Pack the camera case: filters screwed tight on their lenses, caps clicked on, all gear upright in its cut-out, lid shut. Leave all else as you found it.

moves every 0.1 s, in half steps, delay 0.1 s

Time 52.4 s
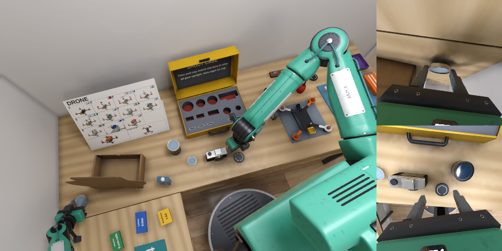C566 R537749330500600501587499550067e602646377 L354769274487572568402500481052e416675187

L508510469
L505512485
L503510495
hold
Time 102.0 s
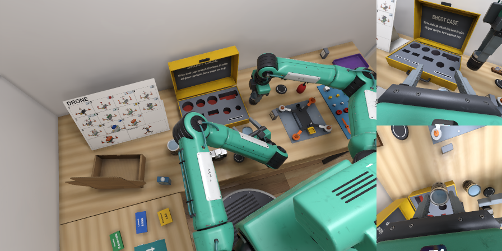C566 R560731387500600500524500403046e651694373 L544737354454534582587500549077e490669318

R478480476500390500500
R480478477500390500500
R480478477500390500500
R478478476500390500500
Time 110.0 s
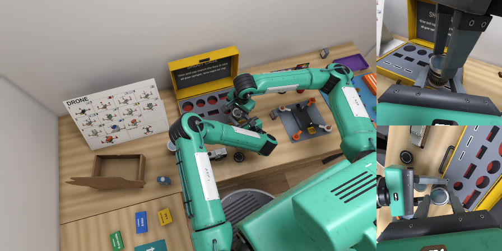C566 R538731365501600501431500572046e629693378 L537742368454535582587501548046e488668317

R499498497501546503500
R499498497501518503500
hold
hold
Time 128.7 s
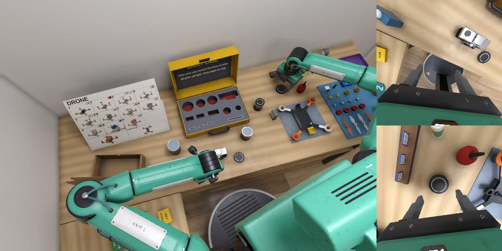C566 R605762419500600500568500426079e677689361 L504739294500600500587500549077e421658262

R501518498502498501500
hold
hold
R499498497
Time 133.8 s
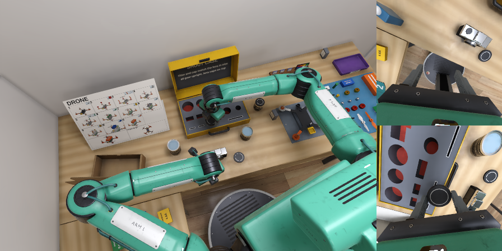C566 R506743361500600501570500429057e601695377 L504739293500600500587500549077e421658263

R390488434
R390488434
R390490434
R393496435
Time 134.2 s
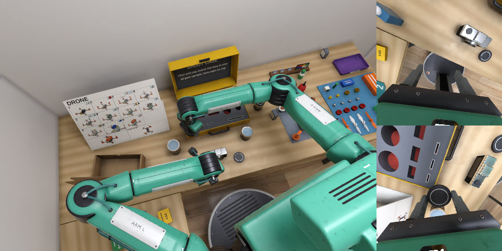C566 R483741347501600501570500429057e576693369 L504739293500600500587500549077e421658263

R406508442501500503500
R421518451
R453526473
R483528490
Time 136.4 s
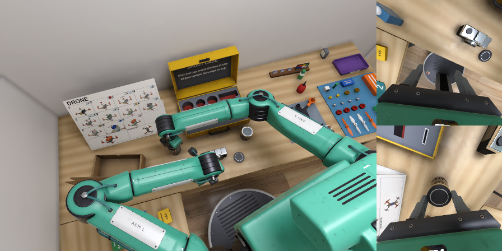C566 R463751336500600501570501429057e555696354 L504739293500600500587500549077e421658263

R503522499
R503522499501500498500
hold
R503510499
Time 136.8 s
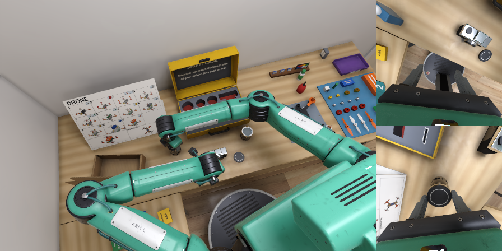C566 R463751336499600501570501429058e555696354 L504739293500600500587500549077e421658262

R503502499
R503494499
R503488499
R503486499
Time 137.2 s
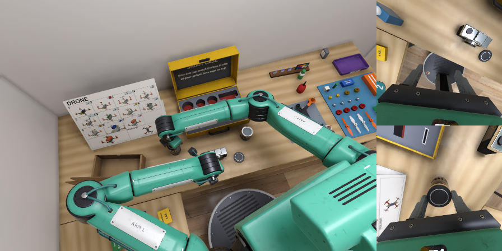C566 R463751336500600501570501429057e555696354 L504739293500600500587500549077e421658262

hold
hold
hold
R503500499
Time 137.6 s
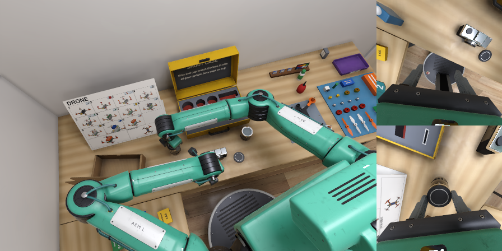C566 R463750336500600501570501429057e555695354 L504739293500600500587500549077e421658263

R503504499
hold
hold
hold
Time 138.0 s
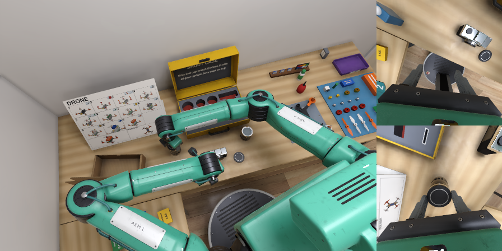C566 R463751336500600501570501429057e555695354 L504739293500600500587500549077e421658263

R503496499500500500513
hold
hold
hold
L493500497
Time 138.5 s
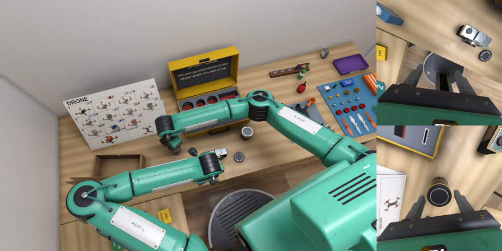C566 R463751336500600501570501429070e555695354 L504739293500600500587500549077e421658263

L474498490
R505490498e501506498 L443498490e470496424
R506474496 L409498496e461498388
R529464494500496500503 L386498496e462500366
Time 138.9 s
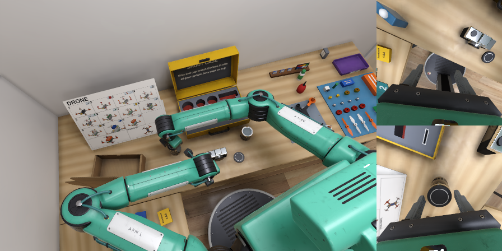C566 R463750336500600501570501429070e555696354 L498739292501600500587499549077e417658254

R566464492500488500500 L383498486e471504362
R601474489500474500500 L395498460
R621486485500460500500 L417498427
R629496482498446499500 L434498406
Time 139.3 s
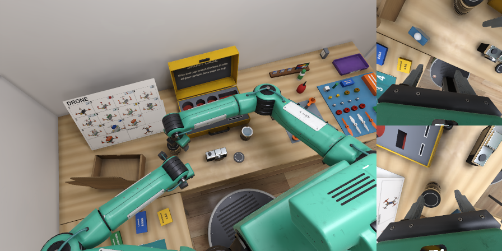C566 R475744334500600502577501436073e564695361 L474739289501600500587499549077e411659225

R629502480498436499500 L444498404
R629506482499428497500 L454500425
R629508482499424497500 L467500453
R628510484499424497500 L479498479
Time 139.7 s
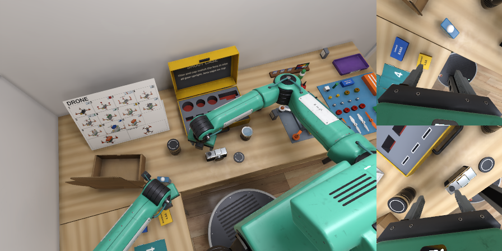C566 R501744331499600502597501475073e585695372 L462739271501600501587498549077e415666192

R628516484499426497500
R623528484499432497500 L501498498
R617546483499440497500
R598564485499454497500
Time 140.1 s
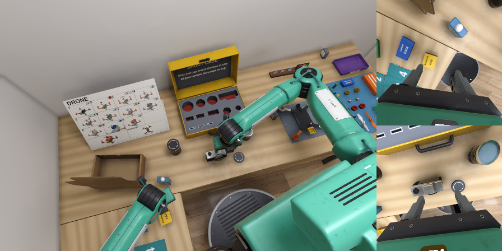C566 R526748328499600501596500527073e605695377 L459739268501600501587499549077e416668187

R568578488498472499500
R538576494500486500500
R517556497500494500500
R504530500
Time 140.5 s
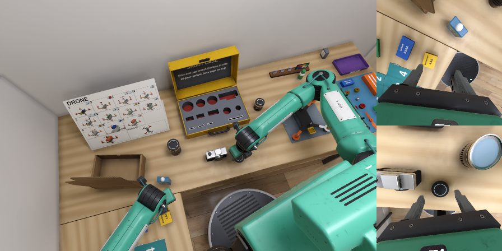C566 R541763325500600501587500549073e619701377 L459739268501600501587499549077e416668187

hold
R503502499
hold
hold
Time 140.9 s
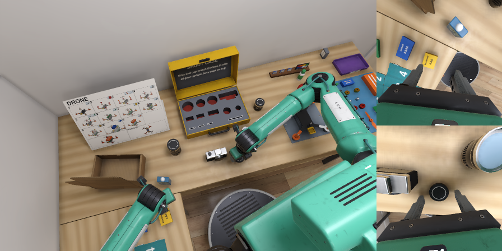C566 R542767325500600501587500549073e619702376 L459739268501600501587499549077e416668187

hold
hold
L504498502
hold
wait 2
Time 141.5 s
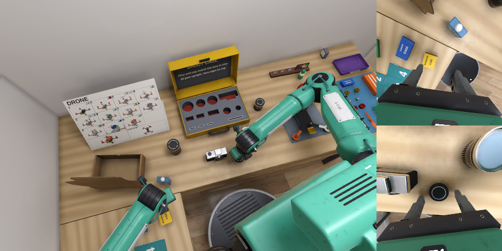C566 R542767325500600501587500549073e619703376 L459739268501600501587499549077e416667187

R501510498
R500522500
R501524498
R503518499
R503510499
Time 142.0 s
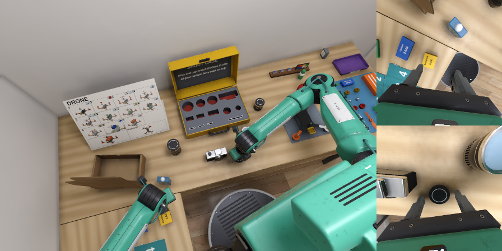C566 R541771325500600501587500549073e619704375 L459739268501600501587499549077e416668187

hold
hold
R503498499500500500460
R503498499500500500460
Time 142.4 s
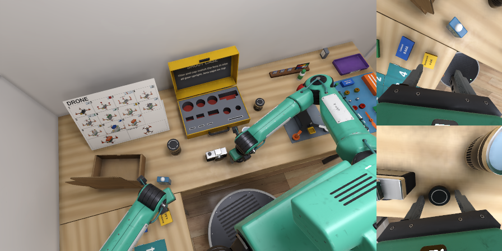C566 R542772325500600501587500549073e619705375 L459739268501600501587499549077e416667187

R502498501500500500460
R502498501500500500460
R503498499500500500490
R503498499500500500490
R503498499500500500490
hold
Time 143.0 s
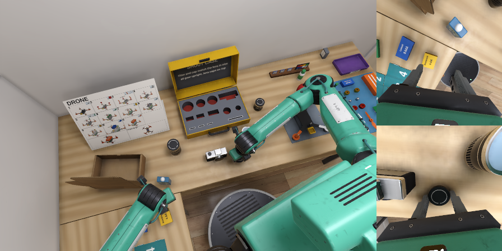C566 R542772325500600501587500549051e619705375 L459739268501600501587499549077e416668187

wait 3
R502478501
R504452506
R512420526
R521404548
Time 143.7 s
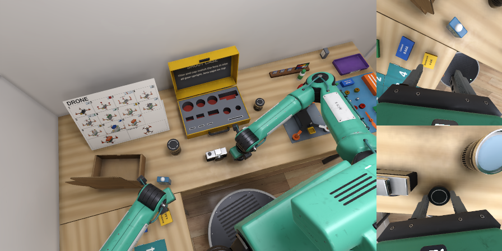C566 R542765326500600501587500549051e619703376 L459739268501600501587499549077e416667187

R533412578
R540434597
R540458597
R533480583
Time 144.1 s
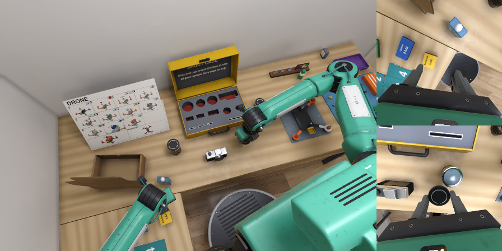C566 R548749344500600501587500549051e633690379 L459739268501600501587499549077e416668187

R522504551 L503498499
R510518520
R503516504
hold
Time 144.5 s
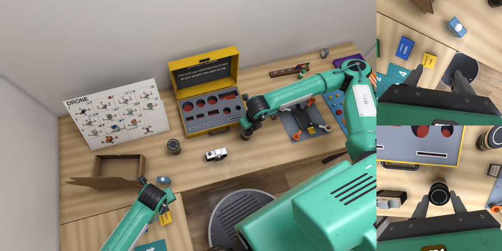C566 R552750353500600501587500549051e642687378 L459739268501600501587499549077e416667187

hold
hold
R504508497
R504518497
R503522499
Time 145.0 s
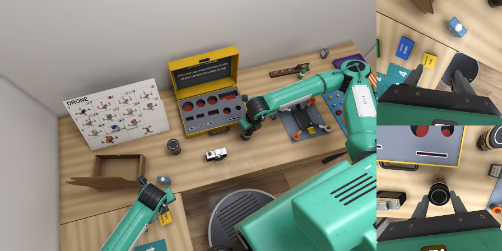C566 R552752353500600501587499549051e642688377 L459739268501600501587499549077e416667187

R503518499502500501500
R503516499
R503516499
R503518499
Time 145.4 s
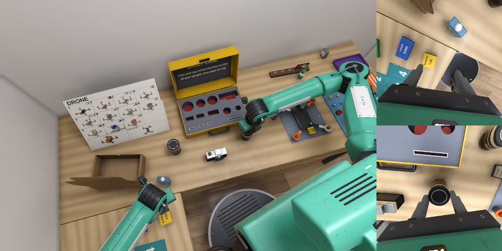C566 R552755353500600502587499549051e642690377 L459739268501600501587499549077e416667187

R503522499
R503522499
R503518499
R503508499
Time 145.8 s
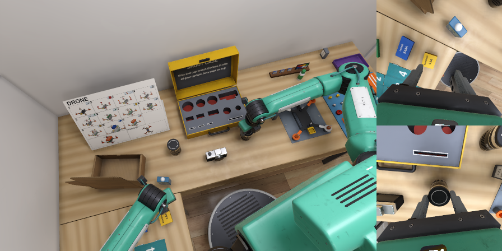C566 R552756353500600502587499549052e642690377 L459739268501600501587499549077e416667188

R503500499
R503492499
R503486499
hold
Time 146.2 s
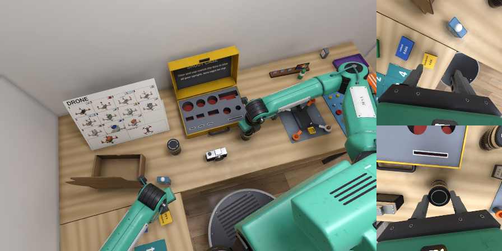C566 R552755353500600501587499549052e642690377 L459739269501600500587499549077e416668188

R502490496
R501494498
hold
hold
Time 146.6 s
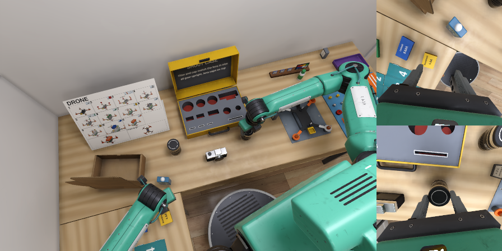C566 R552754353500600501587499549052e642690377 L459739268501600501587499549077e416667187

R503502499
R503508499
hold
hold
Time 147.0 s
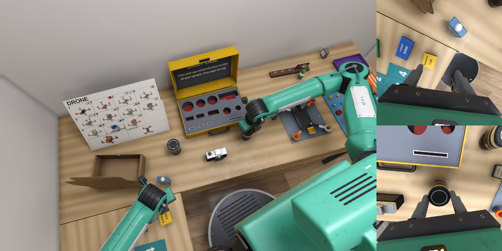C566 R552756353500600501587499549052e642690377 L459739268501600501587499549077e416667187

R501498498
hold
hold
R503498499500500500521
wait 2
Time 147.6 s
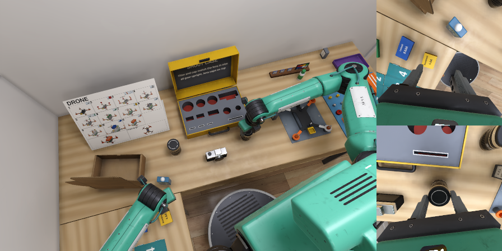C566 R552756353500600501587499549064e642690377 L459739268501600501587499549077e416667187

R503498499
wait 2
R501508498
R501518498
R503520499
